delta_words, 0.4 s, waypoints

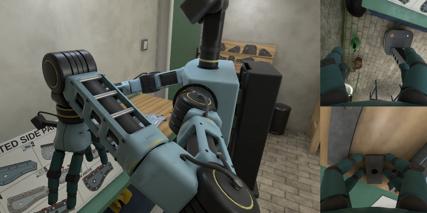R -324 597 996, 0 100 0, 100 0 3, 41, tips 19 -29 131, 19 29 131, -19 29 131, -19 -29 131. L -147 321 381, 0 100 0, 23 0 97, 112, tips 19 66 131, 19 -66 131, -19 -66 131, -19 66 131. Base. Camera 1444, 2 38 92, 100 -5 0

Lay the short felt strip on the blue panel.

R right 1 down 3 tipaway 0 close 21t500505500i500495500m500496500r500505500 L right 0 B500500500
